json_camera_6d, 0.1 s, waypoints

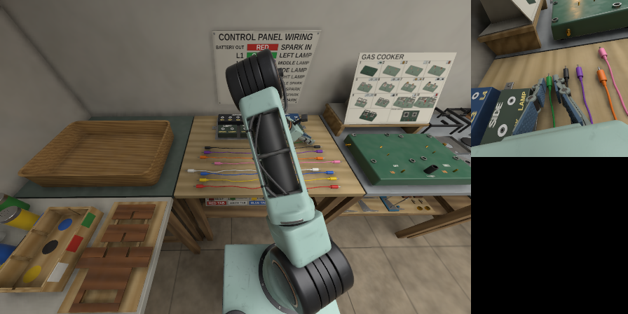R 369 -88 791, 80 24 55, 21 75 -63, 21. Base. Camera 565, 0 -65 -76
{"arm": {"position": [0.369, -0.088, 0.791], "rotation": [0.558, -0.622, -0.550, 0.209, 0.746, -0.632], "gripper": 0.021}, "base": [0.000, 0.000, 0.000]}

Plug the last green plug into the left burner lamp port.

{"arm": {"position": [0.369, -0.086, 0.794], "rotation": [0.562, -0.620, -0.547, 0.210, 0.747, -0.631], "gripper": 0.000}, "base": [0.000, 0.000, 0.000]}
